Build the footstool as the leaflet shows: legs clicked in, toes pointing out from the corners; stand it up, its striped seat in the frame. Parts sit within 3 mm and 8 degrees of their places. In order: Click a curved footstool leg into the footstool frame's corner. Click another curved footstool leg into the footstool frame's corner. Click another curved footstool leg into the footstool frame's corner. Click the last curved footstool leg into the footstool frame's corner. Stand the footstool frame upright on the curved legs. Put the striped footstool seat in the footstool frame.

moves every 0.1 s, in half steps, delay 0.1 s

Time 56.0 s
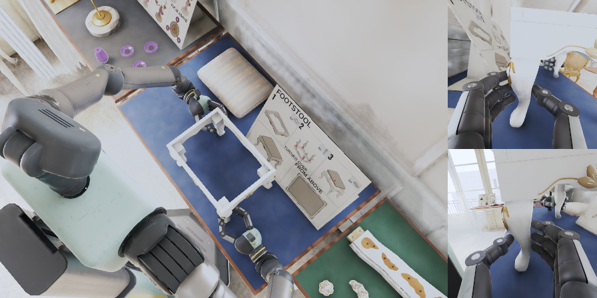C568 R478829321437497578578500563028t500476644i523522646m500522647r477522647e509759223 L471829402563497423423500437028t500523644i523472647m500477647r477481645e388762413

R515498479t500491501i500510500m500511500r500509500 L479498519t500511500i500493499m500489499r500487500
R532496463502498494500t500488501i500512500m500513500r500512500 L466500537508498498500t500513501i500489500m500486499r500484501
R546488456507494488500t500486501i500512500m500513500r500513500 L460498550518496499500t500514501i500489500m500487500r500485501
R563464471513486477500t500486500i500512500m500512500r500513500 L463494558534494500500t500513501i500490500m500489500r500487501
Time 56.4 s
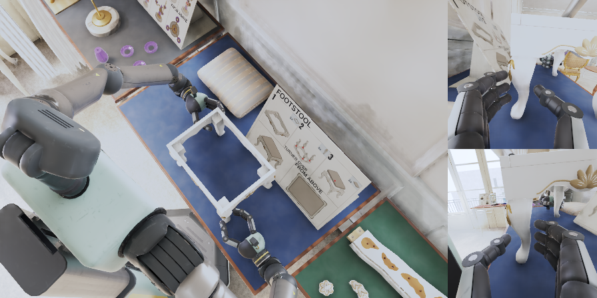C568 R482829316437498577577499563043t500469645i523530647m500531647r477530647e511756222 L467829406564499423423502436045t500531644i523465647m500468647r477471646e387761414

R575442489518480465500t500486500i500512500m500511500r500512500 L473492559550490498500t500513500i500490500m500490500r500488500
R576426509518478461500t500486500i500512500m500512500r500512500 L488490551558490497500t500513500i500489500m500490500r500488500
R573420519516478463500t500487500i500512500m500512500r500512500 L498486548560494497500t500513500i500489500m500489500r500488500
R571416529516478463500t500487500i500512500m500512500r500512500 L506484544560496497500t500513500i500488500m500488500r500488500
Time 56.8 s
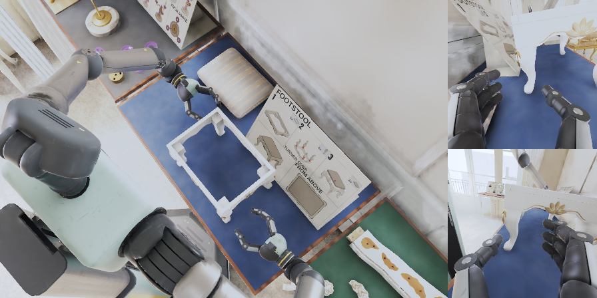C568 R497819313428505569566474571072t500454645i523544647m500544647r477544647e522743225 L461828419568523431427525436072t500545645i523453647m500455647r477456647e371752423

R566416537516480463500t500487500i500512500m500512500r500512500 L514482541560498495500t500513500i500488500m500488500r500488500
R562418545516480463500t500487500i500512500m500512500r500512500 L522482537560504495500t500513500i500489500m500488500r500488500
R558418551516480461500t500492500 L530480535560508497500t500509500
R551420558514480461500 L537478530560512499500i500498500e511454521
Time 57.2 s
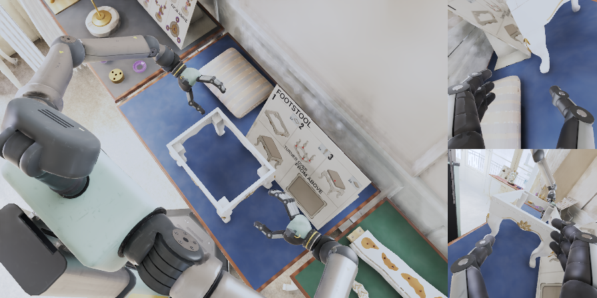C568 R513801321421520559543450575101t500440645i523559647m500559647r477559647e531731230 L465826429570548447429553455101t500559645i523439647m500441647r477442647e362742428

R547424564512480458500 L541476526558514499500e521454519
R537430572512480458500 L543476522554520498500
R531432577512482456500 L549474518554524500500
R518440583510482456500 L549474514552528502500
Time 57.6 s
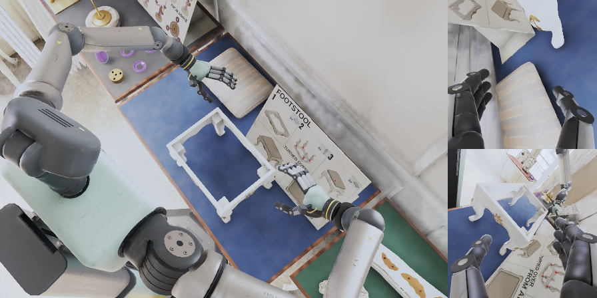C568 R524786335422539550513433573109t500436645i523563647m500563647r477563647e537725240 L474821435566567465427567491109t500564645i523436647m500437647r477437647e366733432

R508448588510482454500 L550472508550532504500
R498456594510484452500e523478571 L550472504548536506500
R488468594508486452500 L546476502546536508500
R476478595508486450500 L540476498542536510500
